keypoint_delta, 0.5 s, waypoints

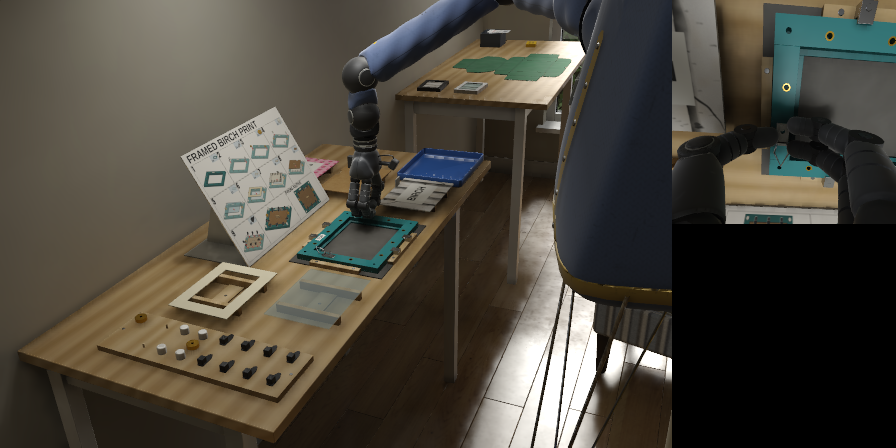R 39 742 1631, 0 100 -1, -44 0 -90, 9, tips 0 -18 158, 15 13 160, -15 15 160. Base. Camera 773, -3 43 90, 100 6 0

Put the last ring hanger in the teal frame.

R500501501496500491505500507t500503499i500499499m500498499 B500500500
